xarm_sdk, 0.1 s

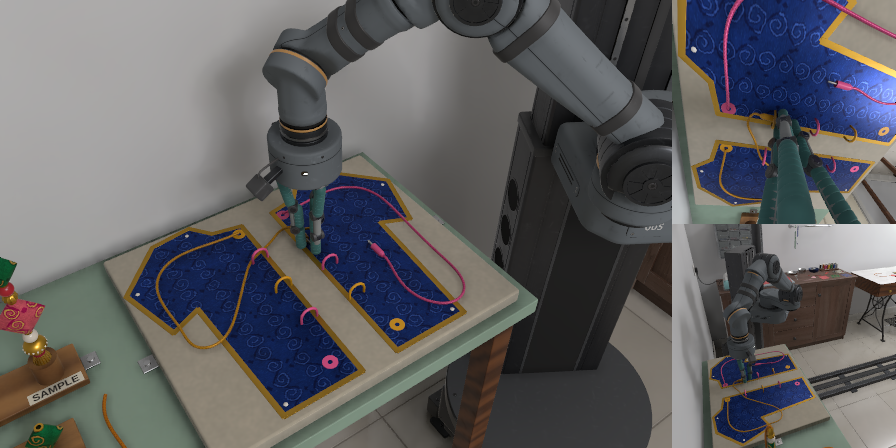R 68 -494 15, 0 0 -100, 3 100 0, 14. Base. Camera 801 -478 715, -74 2 -67, 5 100 -2
arm.set_servo_cartesian([68.1, -494.1, 14.8, 179.9, -0.1, 178.4])
arm.set_gripper_position(95)
base.move(0.0, 0.0, 0.0)

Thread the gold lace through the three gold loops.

arm.set_servo_cartesian([67.9, -493.8, 12.9, 179.9, -0.1, 178.6])
arm.set_gripper_position(3)
base.move(0.1, 0.1, 0.0)
